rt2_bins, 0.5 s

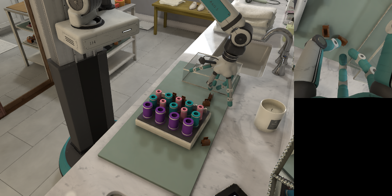R 578 266 89, -21 -6 -98, 11 99 -8, 23, tips 0 -20 146, 113 -37 129, 11 16 146, -12 16 147, -112 -36 129. Base. Camera 970 -501 672, -57 54 -62, 69 73 0

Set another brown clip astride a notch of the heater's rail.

0 129 130 118 130 128 130 218 128 128 128 128 128 128 128 128 128 128 128 128 128 128 128 128 128 128
